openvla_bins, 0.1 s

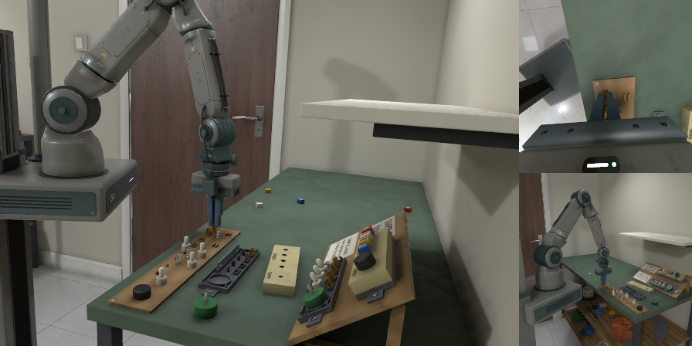R -111 120 1019, -5 98 20, 95 11 -29, 5. Base. Camera 1164, 6 -98 -20

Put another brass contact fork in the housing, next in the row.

128 125 127 128 128 128 0 128 128 128
